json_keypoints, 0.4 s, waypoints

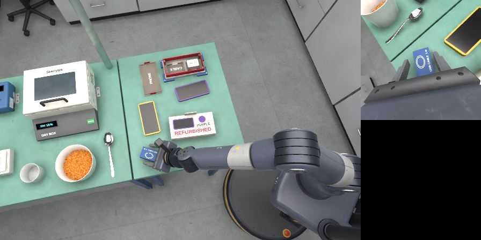R 664 304 34, 70 23 -68, 30 -95 -1, 64. Base. Camera 454 383 977, 19 -27 -94, -83 -56 -1
{"arm": {"points": [580.1, 277.1, 115.5, 650.8, 344.3, 33.9, 676.3, 263.9, 33.4]}, "base": [0.0, 0.0, 0.000]}

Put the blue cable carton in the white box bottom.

{"arm": {"points": [581.3, 275.9, 116.3, 652.0, 343.1, 34.8, 677.5, 262.8, 34.2]}}
